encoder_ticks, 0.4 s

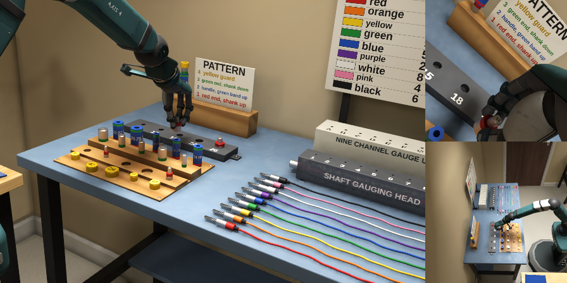R joints 2 31 95 16 -1, 692 -3 85, 2 -1 -100, 100 -2 2, 14, tips 15 32 124, 25 60 125, 7 60 125. Torso joints 567. Base. Camera -227 -685 505, 79 49 -38, 55 -84 5
2066,2396,3134,2226,2038,14,15,32,124,25,60,125,7,60,125,567,0,0,2048

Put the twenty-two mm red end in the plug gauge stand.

2083,2537,2941,2273,2038,0,17,49,118,23,51,122,6,52,121,568,0,0,2048
